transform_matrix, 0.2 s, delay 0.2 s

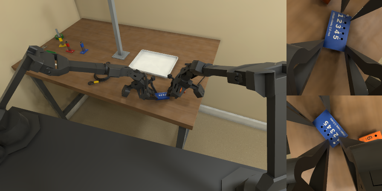R 448 -122 32, 5 47 -88, 100 -9 1, 19. L 434 -55 17, 20 -53 -82, -93 -36 0, 39. Camera -142 -215 669, 63 25 -74, 30 -95 -6
right matrix: 0.078 0.996 0.053 0.448 0.879 -0.094 0.468 -0.122 0.471 0.010 -0.882 0.032; gripper: 0.019
left matrix: 0.301 -0.932 0.203 0.434 -0.766 -0.363 -0.531 -0.055 0.568 0.004 -0.823 0.017; gripper: 0.039

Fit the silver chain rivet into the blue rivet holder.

right matrix: 0.080 0.995 0.052 0.447 0.880 -0.095 0.465 -0.123 0.468 0.009 -0.884 0.029
left matrix: 0.305 -0.930 0.203 0.434 -0.764 -0.367 -0.530 -0.055 0.568 0.007 -0.823 0.017; gripper: 0.029
